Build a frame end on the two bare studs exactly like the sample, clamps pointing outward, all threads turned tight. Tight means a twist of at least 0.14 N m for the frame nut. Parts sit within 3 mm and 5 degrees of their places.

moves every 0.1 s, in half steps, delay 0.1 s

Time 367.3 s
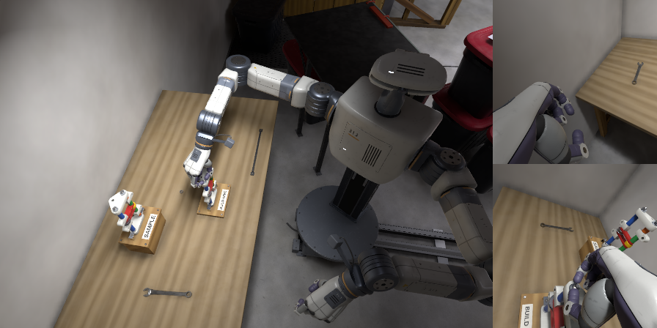C556 R451743393508599486434495425002t518534605i518559608m506543572r491541564l478540558e482708498 L528721292472593523571504571014t517474607i517432608m506457574r490460566l478461560e639703296

R500500502500532500500t501505499i501494497m500500498r499500498l501500498e500492496
R500502502500532500500t501505498i501493496m500500498
R500502502500524500500t502506498i501492496
Rt502507497i502491495m500500498r500501499
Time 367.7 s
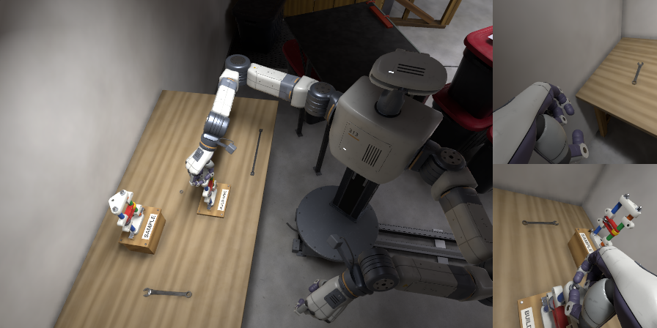C556 R452742393505599484419495442002t516534606i518559608m507543570r490541562l479540556e482707497 L528721292472593523571504571014t517474607i517432608m506457574r490460566l478461560e639703296

hold
hold
Rt502509496i501490494m500501499r500500499l500501499
R500502502502504500500
R500502502502518500500t503510495i502489493r500500498l500501499
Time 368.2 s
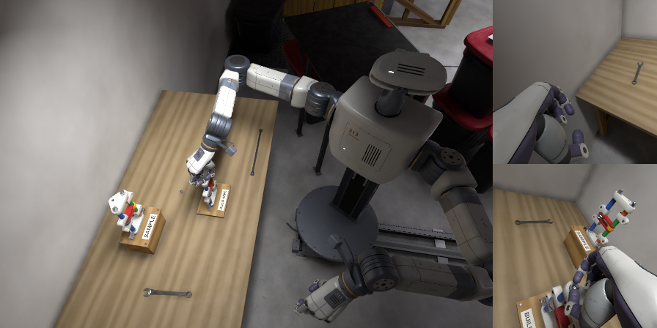C556 R452742393504599484418495443002t516534606i518559608m507544568r490541561l479540555e481707497 L528721292472593523571504571014t517474607i517432608m506457574r490460566l478461560e639703296

R500502504500532500500
R500502504500540500500t504511495i503487493m500500499l500500499
R500502504500540500500
R500502502500542500500t504512494i501486491r500501499
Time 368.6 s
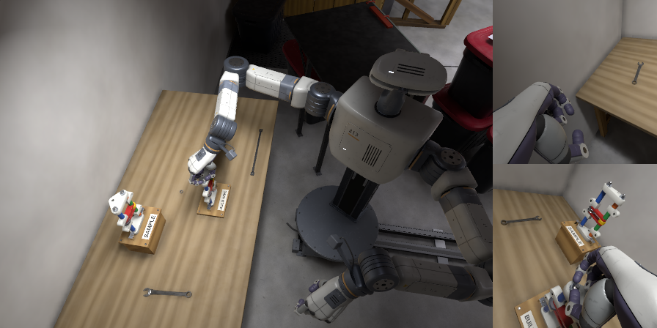C556 R451742393501599484407495462002t517534606i522559608m507544567r490541560l478541554e480706493 L528721292472593523571504571014t517474607i517432608m506457574r490460566l478461560e639703296

R502502500500536500500t503514494i498486491m500500499l501500499
R500502502500524500500t503514493i499485490r500501499
hold
Rt502514492i501485490m500500499r500500499
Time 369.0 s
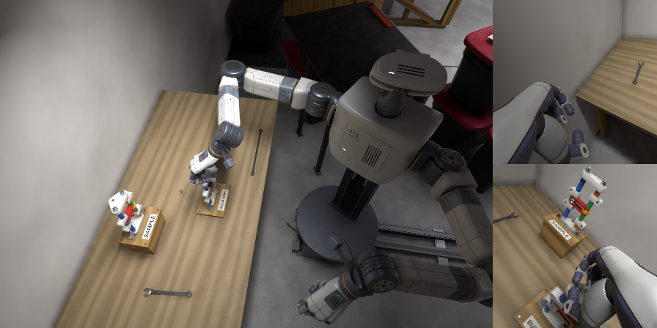C556 R452743392498599484402495481000t518536606i521557608m507544566r490542559l479541553e478706489 L528722292472593523571504571014t517474607i517432608m506457574r490460566l478461560e639703296

hold
R500500502500500500500t502515491i502484489m500500499l500501499
hold
Rt502516490i503483488m500501499r500501499
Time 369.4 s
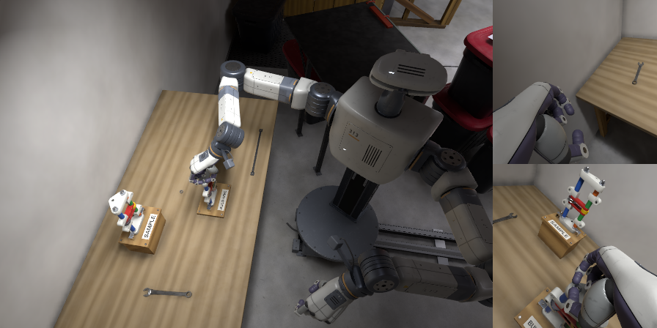C556 R452743391497599484402494482000t518537606i519557608m507544565r490542558l479541553e477706488 L528721292472593523571504571014t517474607i517432608m506457574r490460566l478461560e639703296

hold
Rt503517490i504483488m500500499r500501499l500500499
R500500502
hold
Rt501515491i504482488m500500499r499500499
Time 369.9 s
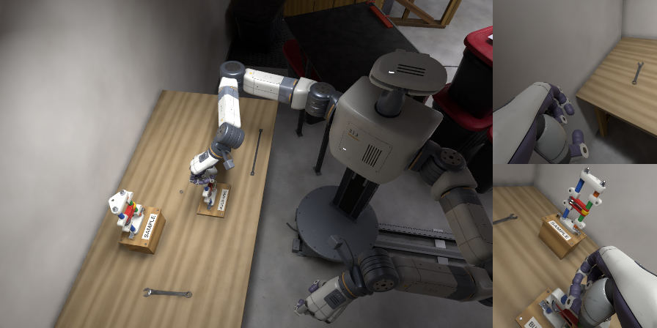C556 R451743391497599484402494482000t519543603i519553606m507545564r490543557l478541551e477706487 L528721292472593523571504571014t517474607i517432608m506457574r490460566l478461560e639703296

Ri504484490
hold
R502500510t501510493i503487492m500500501r500500501
R500500516t499500498i501497497m500501504l501498502
R500502518502500498500t498490503i499508501m500499510r500499505l500499504
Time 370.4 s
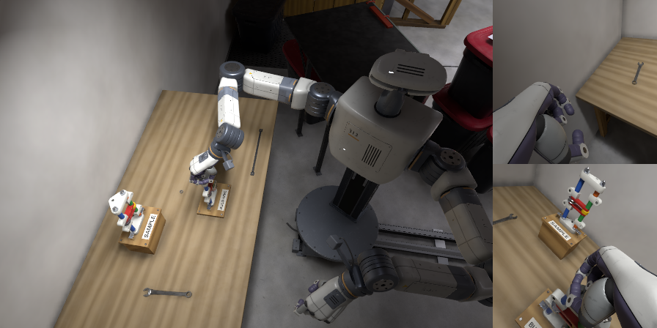C556 R451743391497599483402494482000t519543604i519553607m507545564r490543557l478541551e477706487 L528721292472593523571504571014t517474607i517432608m506457574r490460566l478461560e639703296

Rt498486503i498511502r500498508l501498507
Rt497486504i498511502m499499507
Rt497490502i499507501m499500502l501499504
Rt499498500i500502500m500500501r500500502
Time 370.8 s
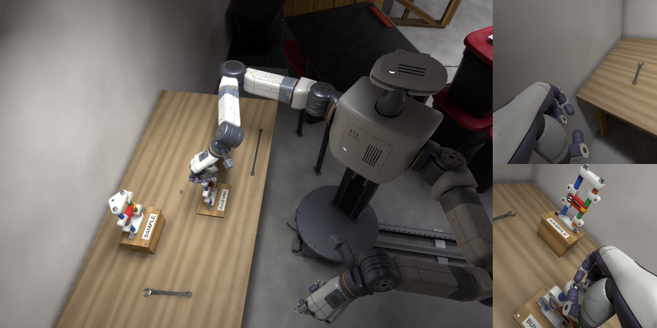C556 R452743394498599484402495483009t518530607i517564608m506544573r490541564l479539558e478706489 L528721293472593523571504571014t517474607i517432608m506457574r490460566l478461560e639703296

Ri500499499l500500501
Rt500502499r500499501
hold
Ri500499500
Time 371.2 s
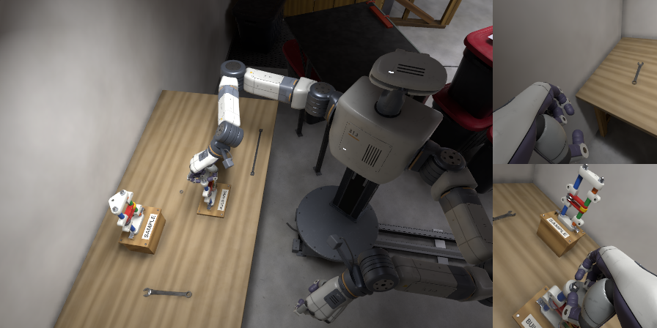C556 R452743393498599484402495482010t517529606i517565608m507543574r490541566l478539559e478706489 L528721292472593523571504571014t517474607i517432608m506457574r490460566l478461560e639703296

hold
hold
hold
hold
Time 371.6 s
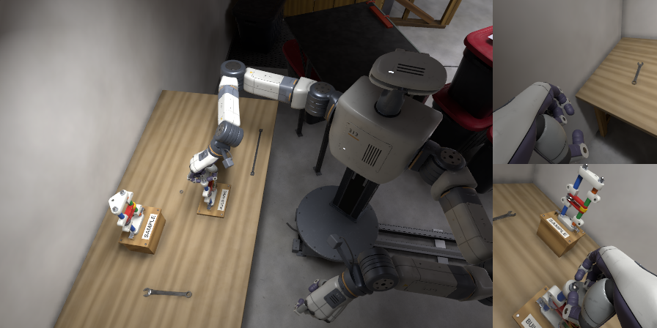C556 R452743393498599484402495482009t517530606i518564608m507543574r490540566l478539560e478706489 L528721292472593523571504571014t517474607i517432608m506457574r490460566l478461560e639703296

R500498500500492500500
R500498500500484500500
R498500500500476502500
R498500500500470500500
R498500500500464500500
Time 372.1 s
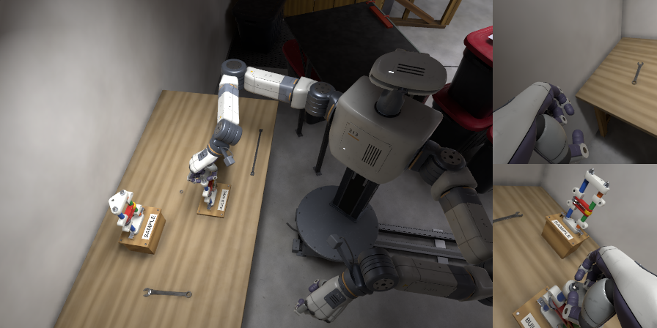C556 R451743393499599484404495473009t517530606i518564608m507543574r490540566l478539560e479706491 L528721292472593523571504571014t517474607i517432608m506457574r490460566l478461560e639703296

R498500500500462500500
R500502500500462500500
R500500500498462500500
R498498500498462500500
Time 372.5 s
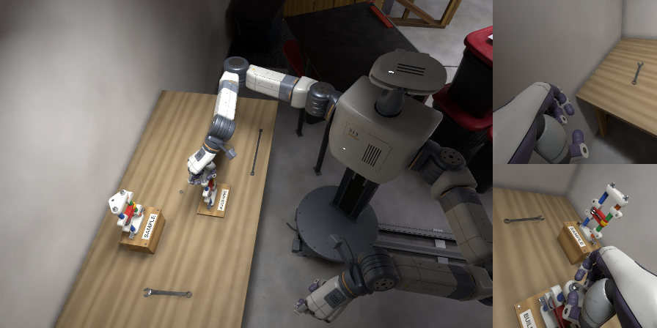C556 R451743393504599485416495447009t517530606i518564608m507543574r490540566l478539560e481707496 L528721292472593523571504571014t517474607i517432608m506457574r490460566l478461560e639703296

R498498500500462500500
R498500500500462500500
R500502498500462500500
R500502498500468500500
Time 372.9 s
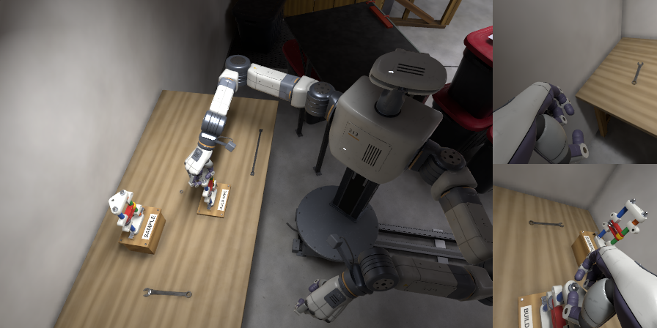C556 R451742393507599486430495429009t517530606i518564608m507543574r490540566l478539560e482708498 L528721292472593523571504571014t517474607i517432608m506457574r490460566l478461560e639703296

R500500500500474500500
R500500500500480500500
R500500500498486500500
R500500500498492500500
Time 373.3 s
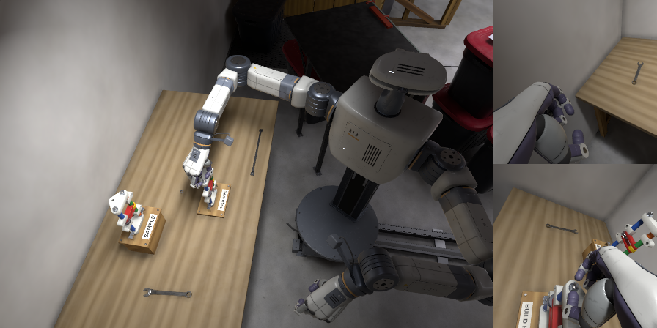C556 R451743393510599488445495417009t517530606i518564608m507543574r490540566l478539560e482708498 L528721292472593523571504571014t517474607i517432608m506457574r490460566l478461560e639703296

hold
R500500500
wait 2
R500500500502500500500t500504500i500496500
hold
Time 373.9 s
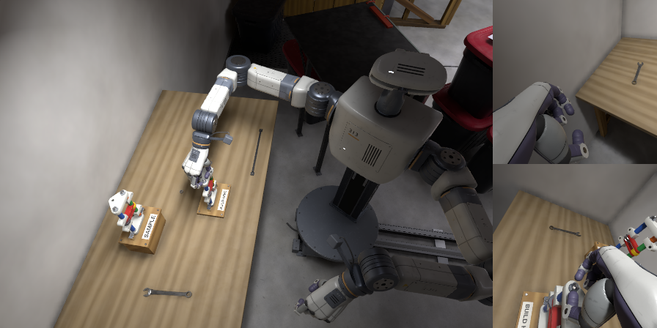C556 R451743393510599487448494415009t517530606i518564608m507543574r490540566l478539560e482708498 L528721292472593523571504571014t517474607i517432608m506457574r490460566l478461560e639703296

Ri500496500
R500502500500502502500t500502500i500496500
R500500500500512502500t500502500i500496500
R500500500500522500500t500497500i500495500
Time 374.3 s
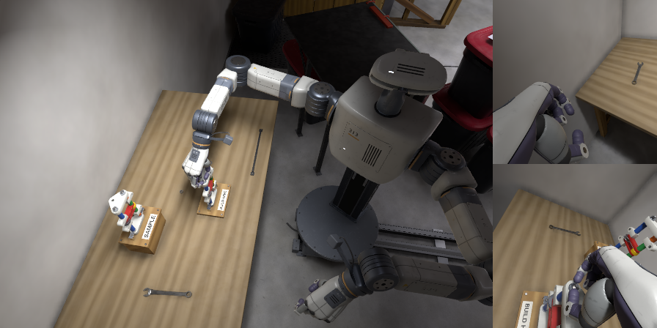C556 R451743393509599488447495415002t517534606i518559608m507543574r490540566l478539560e482708498 L528721292472593523571504571014t517474607i517432608m506457574r490460566l478461560e639703296

R500500500500530500500t501501499i501497498
R500502500500532500500t501509495i502490493m500500498r500501498l501501498
R500502502500532500500t502517491i503484489m500500497r500500497
R500500502500532500500t503518490i504482488m500500497l501500497
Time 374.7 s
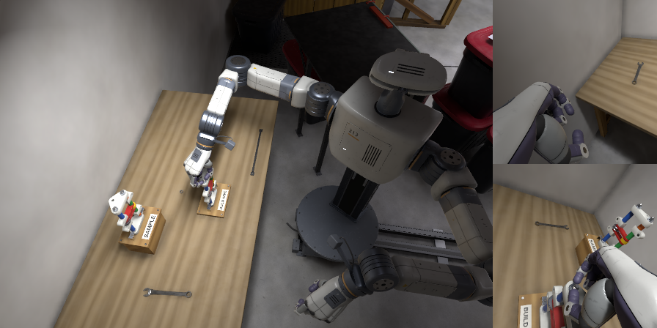C556 R451743393507599486431495427002t517534606i518558608m507544573r490540565l479539559e482708498 L528721292472593523571504571014t517474607i517432608m506457574r490460566l478461560e639703296

R500500502500532500500t503519489i504481487m500500497r500500497l501500497e498492492
R500502500500530500500i503480487m500500497r500500497
R500502502500520500500i504480486m500500497r500500497l500500498
Rt505519489m500500497r500500497l500500498
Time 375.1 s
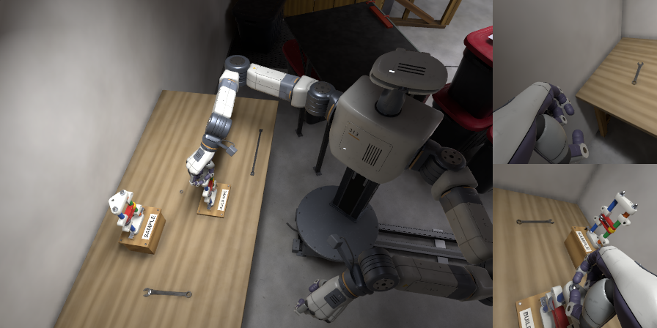C556 R451742393503599485417494444002t515534606i519559609m507544568r490540561l479540555e481707496 L528721292472593523571504571014t517474607i517432608m506457574r490460566l478461560e639702296

hold
Rm500500497r500501497l500501498
hold
R500500502
Rm500501498r500501498l500501498
hold
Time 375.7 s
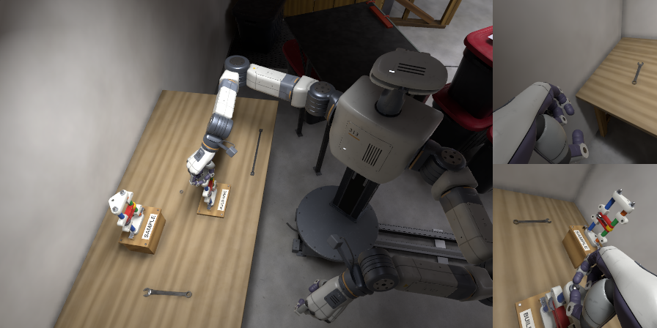C556 R451742393503599485417494445002t515534606i518559609m507544564r490541557l478541552e481707496 L528721292472593523571504571014t517474607i517432608m506457574r490460566l478461560e639702296

hold
Rt504512494i502487492
R498502502t501502499i501497499m500500501r500500501l500500501
Rt500498500i500502500
Rt500496500i500504500
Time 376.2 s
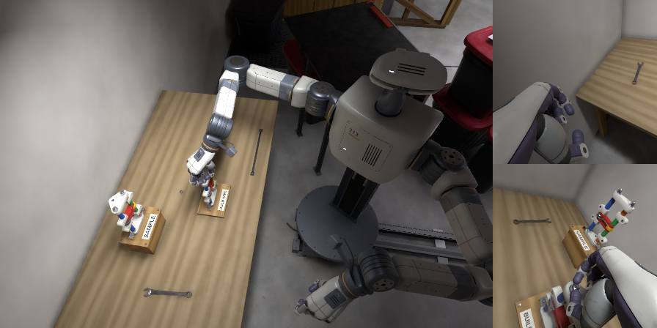C556 R451742393503599485417494445003t515534606i518559609m507545564r490541557l478541551e481707496 L528721292472593523571504571014t517474607i517432608m506457574r490460566l478461560e639702296

Rt500495501i500505500
Rt500498500i500503500
Rt501500500i499502499m500499504r500498503l501498502
R502500500t502501500m500500506r500497503l500499503
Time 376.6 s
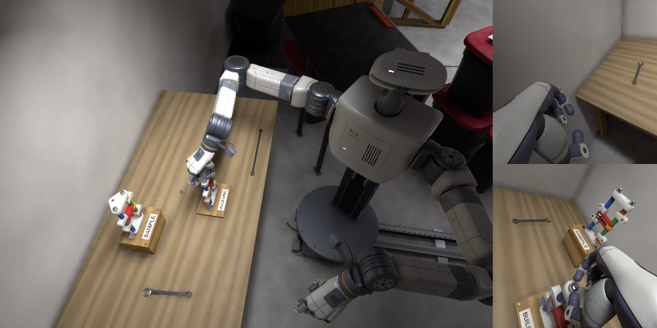C556 R451743393503599485417495445009t515530606i518563609m507545564r490541557l478541552e481707496 L528721293472593523571504571014t517474607i517432608m506457574r490460566l478461560e639702296

Rm500500506r500499506l500500504
Rt502500500m500500506l500499503
Ri500499500r500500503l500500502
Rr500500502l500500502
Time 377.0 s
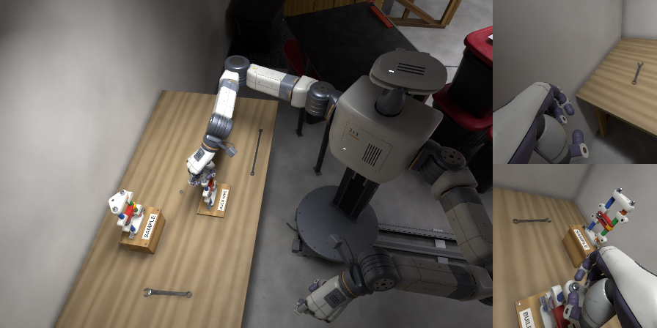C556 R451743393503599485417494445008t517530606i518564608m507544571r490539563l478540556e481707496 L528721293472593523571504571014t517474607i517432608m506457574r490460566l478461560e639702296

Rm500500501r500500502l501500502
Rr500501502l501499503
Rl501500501
R500498500t500498500i500503499l500500501
R498488502
R496474506t500498500
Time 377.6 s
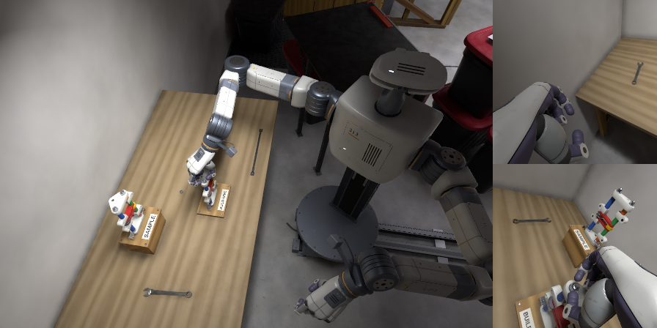C556 R451743393503599485417495445009t517530606i518564608m507544574r490540566l479540559e481707496 L528721292472593523571504571014t517474607i517432608m506457574r490460566l478461560e639702296

R486466528502502500500
R477468552504508500500
R465488577504512500500
R460512591506514502500
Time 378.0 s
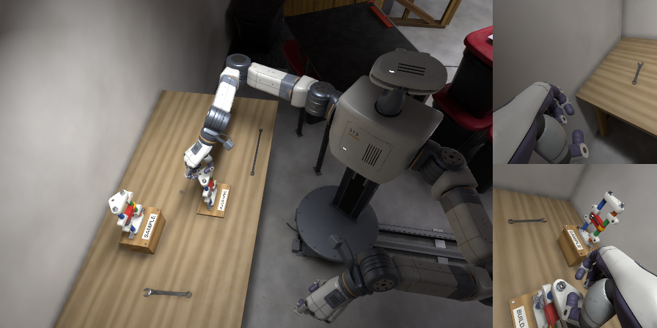C556 R448736400503599486415495447011t517528606i518566607m507544574r490540566l479539559e484706502 L528721292472593523571504571014t517474607i517432608m506457574r490460566l478461560e639702296

R460544589506514502500
R461566577506512500500
R467586559506508500500
R473598544506502502500
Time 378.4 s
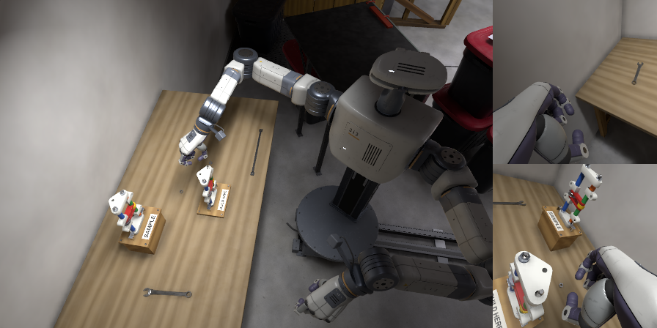C556 R441744415501599490411496454011t517528606i518566607m507544574r490540566l479539559e490708510 L528721293472593523571504571014t517474607i517432608m506457574r490460566l478461560e639702296

R485602540508496502500
R493598550508492502500
R503578570506486502500
R512558588506480502500e551494551
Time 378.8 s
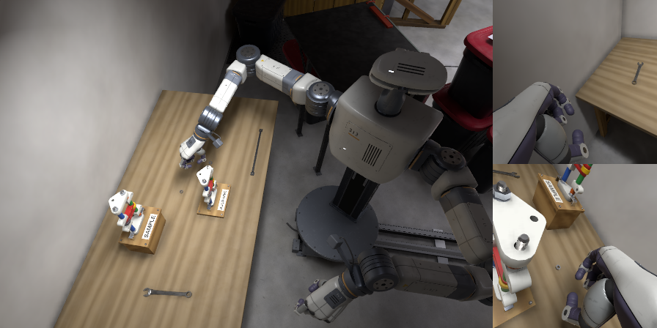C556 R437766426501600495412498452011t517528606i518566607m507544574r490540566l479539559e496708517 L528721292472593523571504571014t517474607i517432608m506457574r490460566l478461560e639702296

R520538596506478502500e561492557
R524530594506478502500e563492551
R523528574504480500500e553492541
R521536552504486500500e532494521
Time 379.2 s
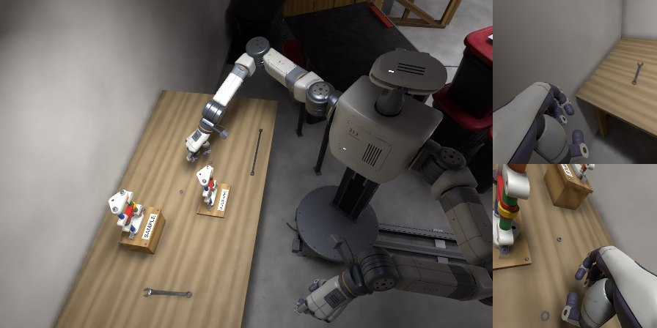C556 R440773443500600499420499441011t517528606i518566607m507544574r490540566l479539559e505707525 L528721293472593523571504571014t517474607i517432608m506457574r490460566l478461560e639702296

R514532526502492500500
R508524508
hold
R502504498
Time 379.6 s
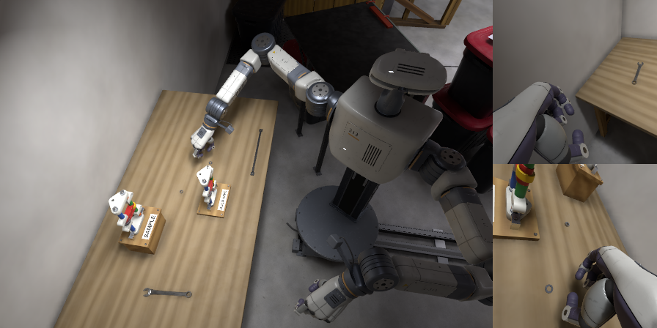C556 R443779450500600500424500435011t517528606i518566607m507544574r490540566l479539559e510706528 L528721292472593523571504571014t517474607i517432608m506457574r490460566l478461560e639703296

R500502500
hold
hold
R504508496t500501500i500499500
